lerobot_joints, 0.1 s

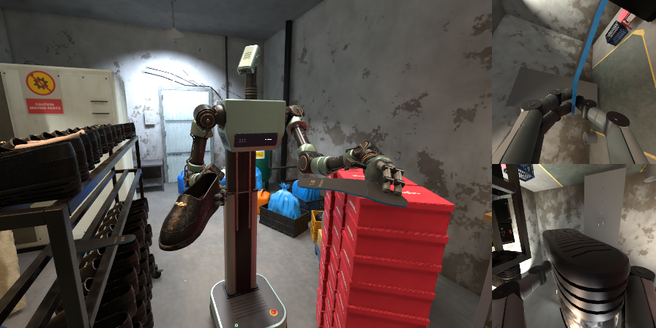R joints -17 10 130 -38 -35 -48, 532 -338 174, 95 -32 -4, 32 95 -3, 60, tips 0 -40 145, 12 38 146, -12 36 146. L joints 45 -8 67 -138 47 148, 804 28 240, 78 -60 -20, -29 -6 -96, 0, tips 0 8 145, 12 -7 146, -12 -8 146. Torso joints 855. Camera 1129 -439 407, -91 35 -21, 36 93 0
{"right_j1.pos": -16.9, "right_j2.pos": 10.0, "right_j3.pos": 130.1, "right_j4.pos": -38.5, "right_j5.pos": -35.3, "right_j6.pos": -47.7, "right_grip.pos": 48, "right_thumb_x.pos": 0.0, "right_thumb_y.pos": -40.1, "right_thumb_z.pos": 145.0, "right_index_x.pos": 11.5, "right_index_y.pos": 37.5, "right_index_z.pos": 146.1, "right_middle_x.pos": -11.5, "right_middle_y.pos": 36.5, "right_middle_z.pos": 146.2, "left_j1.pos": 45.0, "left_j2.pos": -8.4, "left_j3.pos": 66.7, "left_j4.pos": -138.0, "left_j5.pos": 46.9, "left_j6.pos": 148.0, "left_grip.pos": 0, "left_thumb_x.pos": 0.0, "left_thumb_y.pos": 8.1, "left_thumb_z.pos": 145.1, "left_index_x.pos": 11.5, "left_index_y.pos": -7.5, "left_index_z.pos": 146.1, "left_middle_x.pos": -11.5, "left_middle_y.pos": -7.9, "left_middle_z.pos": 146.3, "t1.pos": 854.9}

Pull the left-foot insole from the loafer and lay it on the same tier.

{"right_j1.pos": -17.5, "right_j2.pos": 11.1, "right_j3.pos": 127.6, "right_j4.pos": -50.8, "right_j5.pos": -39.8, "right_j6.pos": -35.5, "right_grip.pos": 36, "right_thumb_x.pos": 0.0, "right_thumb_y.pos": -5.9, "right_thumb_z.pos": 135.4, "right_index_x.pos": 11.5, "right_index_y.pos": 17.6, "right_index_z.pos": 143.0, "right_middle_x.pos": -11.5, "right_middle_y.pos": 5.6, "right_middle_z.pos": 137.2, "left_j1.pos": 45.0, "left_j2.pos": -8.4, "left_j3.pos": 66.8, "left_j4.pos": -137.9, "left_j5.pos": 46.9, "left_j6.pos": 148.0, "left_grip.pos": 0, "left_thumb_x.pos": 0.0, "left_thumb_y.pos": -7.4, "left_thumb_z.pos": 137.2, "left_index_x.pos": 11.5, "left_index_y.pos": 3.8, "left_index_z.pos": 140.9, "left_middle_x.pos": -11.5, "left_middle_y.pos": 3.3, "left_middle_z.pos": 141.1, "t1.pos": 855.0}
